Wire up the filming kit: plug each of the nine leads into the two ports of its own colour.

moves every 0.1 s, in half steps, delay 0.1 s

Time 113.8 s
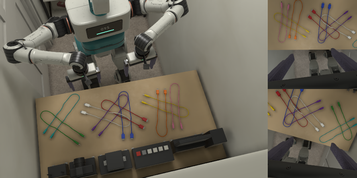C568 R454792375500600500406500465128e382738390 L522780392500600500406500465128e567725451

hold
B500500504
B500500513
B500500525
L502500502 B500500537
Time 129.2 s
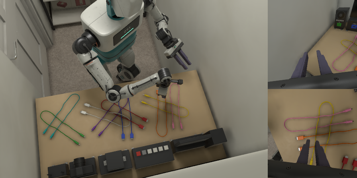C568 R572842386517599496475500403018e497811371 L608830432571550450442500418030e566841526

B500500565
B500500558
L500500498 B500500550
B500500541
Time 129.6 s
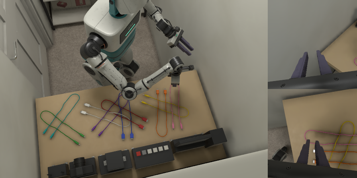C568 R587842404517598499493500400018e516811376 L613830456579550464458500409030e555841541

R498500498 B500500532
L500500498 B500500522
R500500498 B500500512
R500500498 L500500498
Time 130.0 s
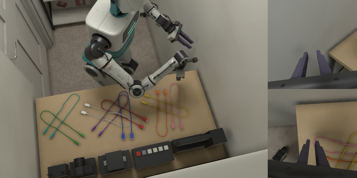C568 R592842412517598500501500400018e522811378 L614830466581550470465500406030e550841545

hold
hold
hold
hold
R499506490500504500500
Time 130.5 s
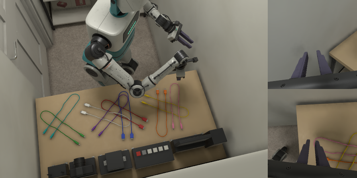C568 R591842412517598500501500400018e522811378 L614830466581550470465500406030e550841545

R499516480500508500500e492496483
R500536484500506500500e486494474
R499554492e482496474
R500564498500502500500e482508484
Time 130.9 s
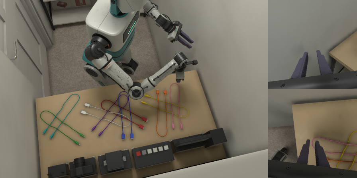C568 R591848409517598500497500400018e519811374 L614830466581550470465500406030e550841545

R500562500
R500544500
R500522500
R500508500
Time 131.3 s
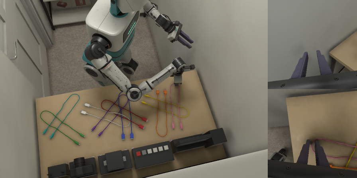C568 R591859409517598500496500400018e517814373 L614830466581550470465500406030e550841545

hold
R500500500
R500500500500500500482
hold
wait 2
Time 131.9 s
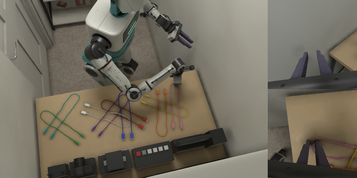C568 R591860409517598499496500400012e517814373 L614830466581550470465500406030e550841545

hold
hold
hold
hold
R498490502500498500500
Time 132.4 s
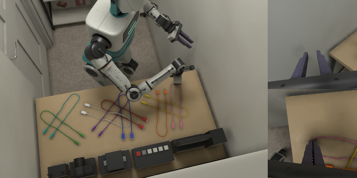C568 R591860409517598499496500400003e517814373 L614830466581550470465500406030e550841545

R498474502500496500500
R499446496499494496500
R498424484499494494500
R495420460501496490500e487454451
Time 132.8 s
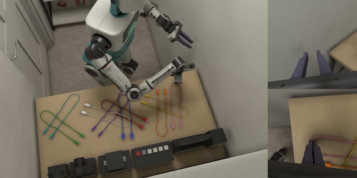C568 R591851408520598500499500400003e518810371 L614830466581550470465500406030e550841545

R494422436500498484500e467456436
R494424422502498482500e456468439
R495426420502498482500e452474446
R495426420500498482500
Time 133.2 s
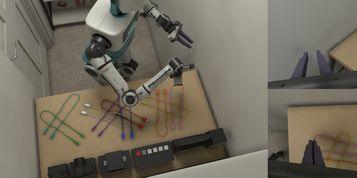C568 R590834394531595501501501400003e509802358 L614830465581550470465500406030e550841545

R494426424499498480500
R495426432500500482500
R496424440500500484500
R497416446500498486500
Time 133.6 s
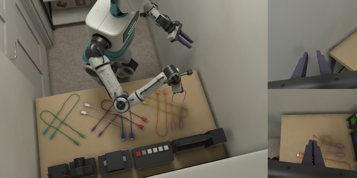C568 R589818378544590501502500400003e501797350 L614830465581550470465500406030e550841545

R497408448500498486500
R497404448500500484500
R497402446500500484500
R497400446500500484500
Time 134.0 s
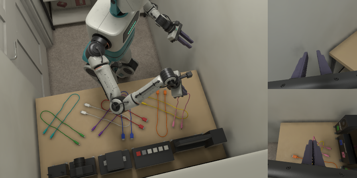C568 R588797367555584502504500400003e498789346 L614830466581550470465500406030e550841545

R497400448500498484500
R497408450500498484500
R496420456500500486500
R498444472501500490500
